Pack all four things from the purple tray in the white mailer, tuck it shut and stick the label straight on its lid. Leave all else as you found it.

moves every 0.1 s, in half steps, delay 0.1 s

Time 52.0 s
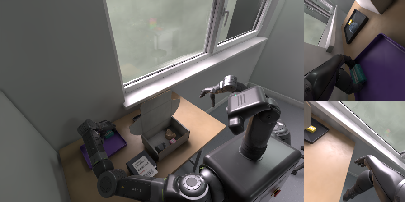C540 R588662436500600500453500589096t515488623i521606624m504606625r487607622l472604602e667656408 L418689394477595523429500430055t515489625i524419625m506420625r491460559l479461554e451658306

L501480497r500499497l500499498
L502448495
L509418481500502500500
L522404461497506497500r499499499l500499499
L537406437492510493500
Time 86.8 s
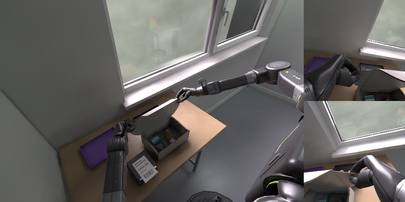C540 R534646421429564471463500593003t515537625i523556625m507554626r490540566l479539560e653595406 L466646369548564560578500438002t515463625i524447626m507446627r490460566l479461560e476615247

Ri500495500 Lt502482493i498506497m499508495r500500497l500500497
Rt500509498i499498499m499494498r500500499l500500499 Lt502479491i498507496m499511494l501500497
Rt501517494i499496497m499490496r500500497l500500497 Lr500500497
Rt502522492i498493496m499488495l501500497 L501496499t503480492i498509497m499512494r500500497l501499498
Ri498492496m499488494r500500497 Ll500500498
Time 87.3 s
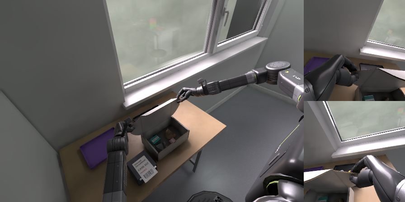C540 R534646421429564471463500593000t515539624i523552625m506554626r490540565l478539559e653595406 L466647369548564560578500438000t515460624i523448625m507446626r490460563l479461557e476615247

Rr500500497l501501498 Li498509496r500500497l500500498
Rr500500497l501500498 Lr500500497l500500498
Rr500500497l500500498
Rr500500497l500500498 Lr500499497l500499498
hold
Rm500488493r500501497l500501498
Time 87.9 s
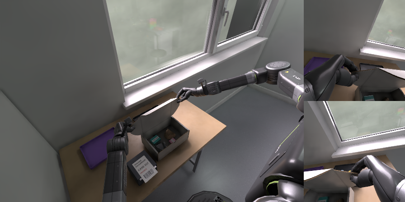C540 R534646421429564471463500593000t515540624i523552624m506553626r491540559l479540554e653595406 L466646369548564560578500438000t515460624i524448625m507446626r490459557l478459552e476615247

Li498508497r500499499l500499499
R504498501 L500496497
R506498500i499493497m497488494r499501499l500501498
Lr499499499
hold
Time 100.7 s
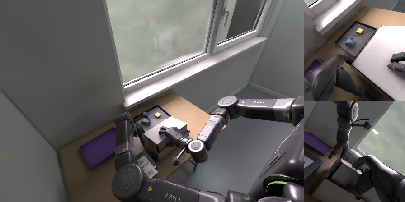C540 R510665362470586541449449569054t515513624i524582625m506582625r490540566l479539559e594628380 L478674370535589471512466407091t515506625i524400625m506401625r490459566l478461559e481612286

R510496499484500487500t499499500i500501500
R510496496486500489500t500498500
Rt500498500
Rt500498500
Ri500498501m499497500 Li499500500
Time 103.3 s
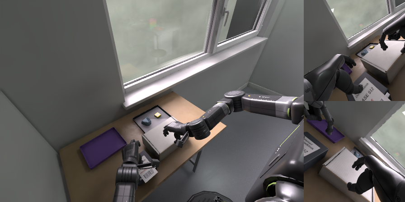C540 R518665365491599510431486571048t515517624i523579625m506580625r490540566l478539559e604624390 L477661339513591540527535410062t515492624i523415625m506415625r490460566l479461559e480605223

R507494518499492499500t500499500i500499500m500499500r500499500l501500500 L523498477516496504500i500501500m500501500r500499500
R506494520499492499500r500500501l500500501 L521500476516496504500t501490499i500505500m500505499r500500498l500500498e528522463
R506494520499492499500t500496501i500498500m500498501r500500501 L521500476516496504500t500496500i500503500m500504500r500500499l500501500e534528460
R507496521499492499500t500503500i500498500m500499500 L523500474518496504500t500497500i500503500m500503500l500501500e542540457
R507496521499492499500t501511498i500495499m500496499r500500498l500500498 L523502474518496504500t500502500r500500501l500500501e555556456
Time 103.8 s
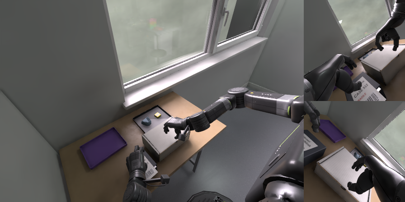C540 R519664370492599508425488565042t515518625i523575625m506576625r490540566l478539560e609621394 L482660332508583555528551419046t515483624i523422625m506422625r490460565l479461559e489611211

R507496521499490499500t500501500i500499500m500499500r500501500l501500500 L523504472518494504500t500501500e566564453
R506494523499490499500t500499500r500500501 L521502470518494507500m500501500
R507494530499488499500t500498500r500500501 L527506465525492508500t500499500
R510494541499484496500t500506499i500497499m500497499r500500499l500500499 L534512457533490510500t500493500i500504500m500503500r500500499l500500499
R511492548499480496500t500502500i500497500m500496500r500500499l500499500 L538522450538488510500t500497500i500503500r499500500l501500500
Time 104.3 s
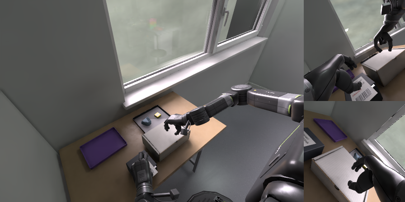C540 R520663375493600507420490559037t515522624i524574625m506575625r490540566l479539560e613619397 L487660326502574567528564428046t515484624i523423625m506423625r490460566l479461560e503624202

R513492549497480497500t500502501i500496500m500495500 L537528452541488513500t500496500i500505500m500504500r500500501l500500501
R511492551497480497500t500501501i500497501m500496501r500500501l500500501e535472521 L531536455541490513500t500497500i500505500m500504500r500500501l500500501
R511494551496480496500t500503500i500496500m500495500 L527544462540490514500m500504500
R510494552496480496500t500504500i500495500m500495500 L518548467537492511500t500497500i500505500m500504500
R510494549496480496500t500504500i500494500m500494500 L510548476533492510500t500496500m500504500e584552555
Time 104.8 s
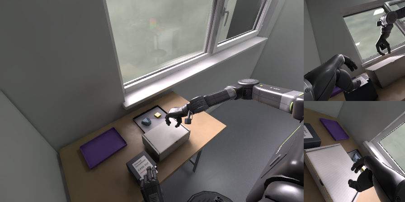C540 R523661387496600503410495544025t515527624i524568625m506567625r490540566l479539560e623613402 L494668315487546588526587458033t515477624i523430625m506429625r490460566l479461560e548649202

R509494551499480496500t500504500i500495500m500495500 L504534487524496507500m500504500
R510494549497480494500t500504500i500495500m500495500 L501518496i500501500m500501500r500500499
R510492549496480496500t500504500i500495500m500495500 Lt500492498i500505499m500503499r500500498l500500498
R509490548497480497500t500504500i500496500 Lt499499500i500501500m500501500r500500499l500500499
R507492535499486499500t500502500i500499500m500499500 Lt500495499i500502499m500503499
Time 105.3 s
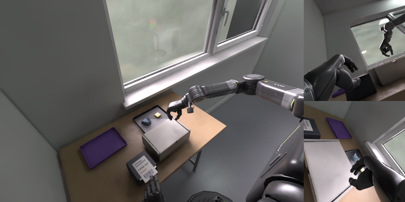C540 R525660398499600501405499530013t515532624i524560626m506560626r490540566l479539560e627609404 L495673312483533593523593471024t516472624i523434625m506433625r490460566l479461560e554654208

Rt500506499i500496499m500497499r500500499l500500499 Lt500503501i500497501m500499501
R501498504t499502500i500499500m500499500 Li500498501r500500501l501500501
Rt500506498i499496499m500496498
Rt500499500i500501500m500501500
hold
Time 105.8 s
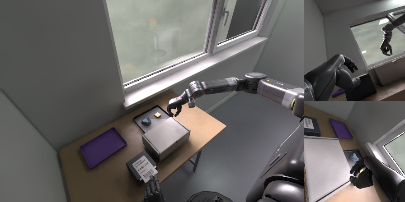C540 R526659402500600500403500524002t515539623i523555625m506555624r490540566l478539559e628607405 L495673312484533593523593471024t515473624i523433626m506433625r490460566l479461560e554654208

hold
R500502500 L499498501
R499502499
hold
hold
hold
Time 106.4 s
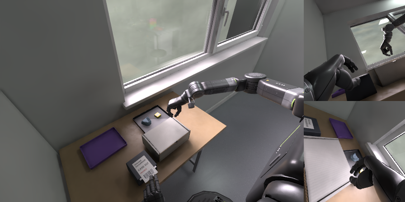C540 R526660402500600500403500524006t515537624i524557625m506557625r490540566l478539559e628608405 L494673312484533593523593471024t515473624i523433626m506433625r490460566l479461560e553654208

L489500514
L477500528
L470500538
L475500534
L484498521
hold
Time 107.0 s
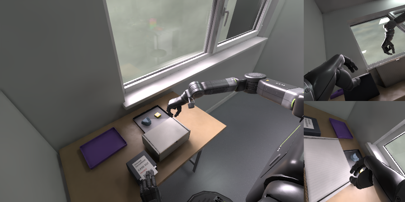C540 R526660402500600500403500524006t515537624i524557625m506557625r490540566l478539559e628608405 L489673319484533593523593471024t515473624i523434626m506433625r490460566l479461560e548657213

L499498501
Lt500497500i500504500m500503500
Lt500495500i500507500m500505500
Lm500505500
Lt500496500i500507499m500505500
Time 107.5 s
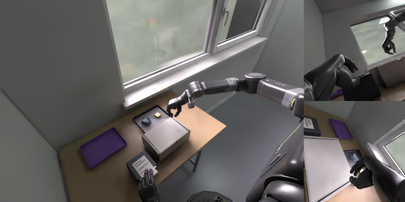C540 R526660402500600500403500524006t515537624i524557625m506557625r490540566l478539559e628608405 L489673319484533593523593471019t515470624i523437626m506436625r490460566l479461560e547657213

Lt500496500i500507499m500505500
Lt500496500i500506500m500505500
Lt500496500i500505500m500505500
Lt500496500i500504500m500505500
Lt499496500i500503500m500506500
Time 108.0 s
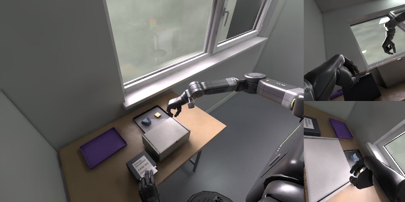C540 R526660402500600500403500524006t515537624i524557625m506557625r490540566l478539559e628608405 L489673319484533593523593471004t516464624i524447626m506444626r490460566l479461560e548657213

Lt499496500
Lt500495500
Lt500497499i499503499m500502499
Lt500493497i499505498m500504497r500500498l500500499
Lt501489495i498507497m499506496r500500497l500500497
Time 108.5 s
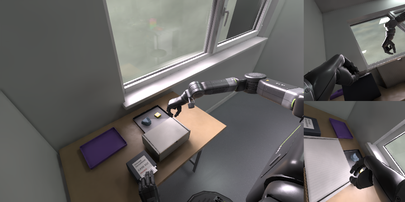C540 R526660402500600500403500524006t515537624i524557625m506557625r490540566l478539559e628608405 L489673319484533593523593471000t515461625i524448626m506448626r490460566l479461560e548657213

Lt501488496
Lt501488496r500500497l501500497
Lm500505498r500500497
Ll501499498
Lr500500497l500500498
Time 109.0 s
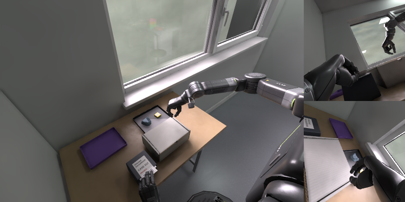C540 R526660402500600500403500524006t515537624i524557625m506557625r490540566l478539559e628608405 L489673319484533593523593471000t515461624i523450625m506449625r490460562l479461556e548657213

Ll500500498
L501486499
L501466499r500499498l500499498
L501448499
L501438499
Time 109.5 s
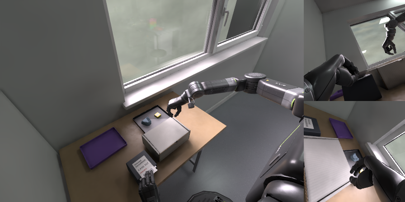C540 R526660402500600500403500524006t515537624i524557625m506557625r490540566l478539559e628608405 L489670319484533593523593471000t515461624i523450625m506449625r490460558l479460553e547656211

L501434499r499499499l500499499
L501428501
L507426513
L517430531499500499500r500499499l500499499
L530446558
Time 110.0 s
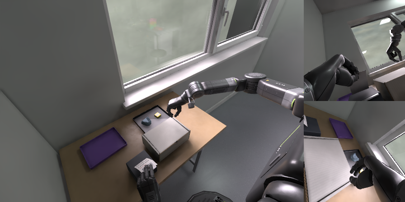C540 R526660402500600500403500524006t515537624i524557625m506557625r490540566l478539559e628608405 L489654320484534593523593471000t515461624i523450625m506449625r490459557l478459551e544652206

L541472583497500497500
L550494600497500497500
L553502606496502496500
L554502607494502497500
L554504605494502497500
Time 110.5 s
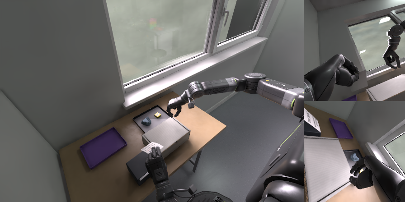C540 R526660402500600500403500524006t515537624i524557625m506557625r490540566l478539559e628608405 L499649339485536592526591469000t515461624i523450625m506449625r490458556l478458551e542659217

L555504606494502497500
L555506606496502496500
L554506605496502496500
L550512597496500496500
L540522576496500499500
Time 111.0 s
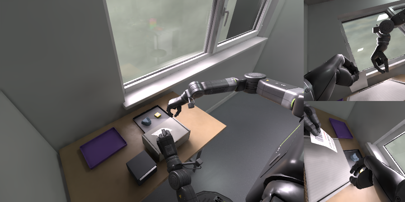C540 R526660402500600500403500524006t515537624i524557625m506557625r490540566l478539559e628608405 L511651364487540591528589465000t515461624i523450625m506449625r490458556l478458551e543667238

L527540544
L516550510
L511552489
L511544480
L513542482
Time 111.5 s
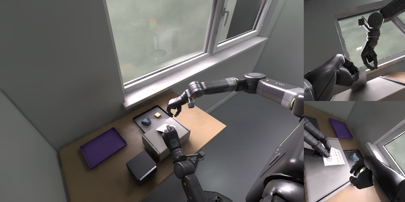C540 R526660402500600500403500524006t515537624i524557625m506557625r490540566l478539559e628608405 L518661373487542590528588463000t515461624i523450625m506449625r490458556l478458551e553669246

L508530489
L504518493
L500504497
hold
hold
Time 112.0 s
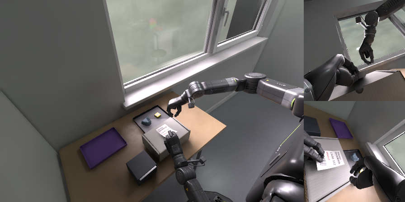C540 R526660402500600500403500524006t515537624i524557625m506557625r490540566l478539559e628608405 L519667371487542590528588463000t515461624i523450625m506449625r490458556l478458551e555669245

hold
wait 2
L500498497
hold
hold
R477506480500498500500
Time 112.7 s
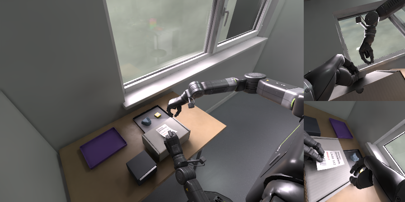C540 R526660402500600500403500524006t515537624i524557625m506557625r490540566l478539559e628608405 L519666371487542590529588463000t515461624i523450625m506449625r490458556l478458551e555669245

R455514463500496500500
R440522449r500500501
R440524452500498500500e438512480 L499498499
R446526455500498500500
R452528461
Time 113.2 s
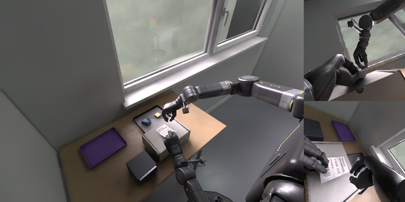C540 R517664395500600500402500522006t515536624i524557625m506557625r490540566l478539559e618610402 L519667371487542590529588463000t515461624i523450625m506449625r490458556l478458551e555669245

R462528468
R472528475
R483522486 Li499505498r500499499
R493520493 Lt501492497i500503499m500504498
Lt500497499i500501499m500501499r500499500
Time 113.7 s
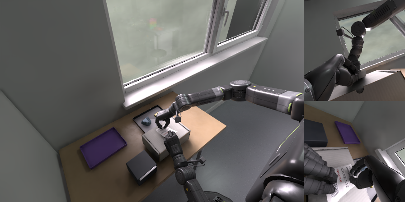C540 R508670388500600500402500521006t515536624i524557625m506557625r490540566l478539559e609614397 L519666371487542590529588463000t515461624i523450625m506449625r490458556l478458551e555669245

R503510497 Lt500501500i499500500m500499500r500501501
Rt501505499i500499500m500499500r500500499 Lt500501500i500499500m500498500
Rt501509497i500497499m500496498r500500497l501500498 Lt500502500i500498500m500498500
Rt501512496i499496499m500495498 Lt500503500i500497500m500497500
Rt501508497r500500497l501501497 Lt501506500i500492500m500493500r500500501l500501501
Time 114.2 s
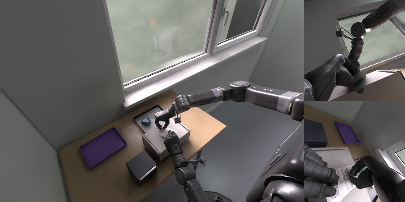C540 R507671387499600500402499521000t516542622i523554624m506554624r490540565l479539558e608614397 L519666371487542590529588463000t515463624i524448625m507447625r490458556l478458551e555669245

Rt499493503i501504502m500504502r500500502l500500502 Lt501509500i500491500m500491500r500501504
Ri501505502r500500502l500500502 Lt500509500l501502505
Ri502506502 Li500496500r500501507l501501503
Rt500494501i502507502r500500501l500500501 Lt501503500l501501506
Rt500493502m501503502 Lr500500504
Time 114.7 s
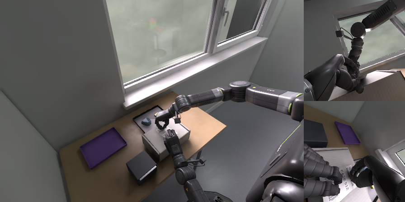C540 R507671387499600500402499521000t515541623i523554624m506556624r490540565l479539559e608614397 L519666371487542590529588463021t514474624i524438625m507438625r490460563l479460555e555669245

Rt500493502i501507502 Lr500500502l500501504
Rt500494502i501507502m501503502 Lt501499500
Rt499494502i501507502m500504502
Rt499494501 Lt501498500
Lt501498500
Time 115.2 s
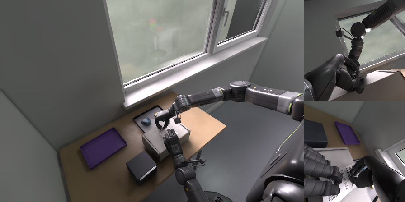C540 R507670387499600500402499521004t515538624i524558625m506556625r490540566l479539559e608614397 L519666371487542590528588463021t515474624i523438625m507438625r490460566l479461559e555669245

Rt499494501 L504498493t501497500
Rm500504502 L511498486
L518498476
Rt500497501 L521500470t501498500
Rt500498501i501504502 L510496465t500498500
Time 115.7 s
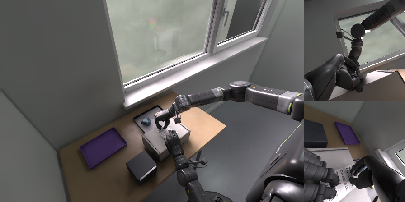C540 R507670387499600500402499521009t515534625i524558626m506557625r490540566l479539559e608614397 L522666368487542590529588463018t515471624i523438625m507438625r490460566l478461559e558668242

Rm501504501 L489486455
R507504496i501503501 L465478442
R514490486t500499500 L442470437
R524484470t500501499 L428466434t499501500i500498500m500499500
R531488460t500503499i500499499m500498500 L422462437496502501500
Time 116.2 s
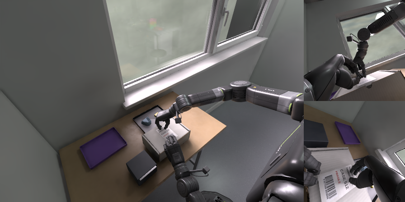C540 R509670386500600500402500521013t515533625i525561627m507561626r490540566l479539559e610614398 L515662355487542590529588463016t516469624i523438625m507438625r490460566l479461559e550665229

R531504463i499496499m499497499 L425464439493502504500t500504500i500496500m500496500
R523522474e510508501 L429466449489504509500
R510524490e501506499 L436472462486504509500t500505500i500496500m500495500
R503514497m500499500 L443476472484504510500i500497500
L448478476484504510500t500504500i500496500m500496500
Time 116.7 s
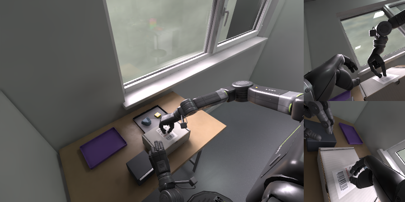C540 R513671380499600500402499521007t515536625i524557626m506558625r490540566l479539559e613615398 L500655344488547587524587456025t515473624i524433625m507433625r490460566l479461559e532657217

Rt500501500 L450480479484504510500t500504500i500496500m500496500
L450480479486504509500t500504500i500496500m500496500
Ri500501500 L450480479486502509500t500505500i500496500m500496500
R508502494 L453482479486502509500t500504500i500496500m500496500
R516486487 L458482480486504509500t500504500i500496500m500496500
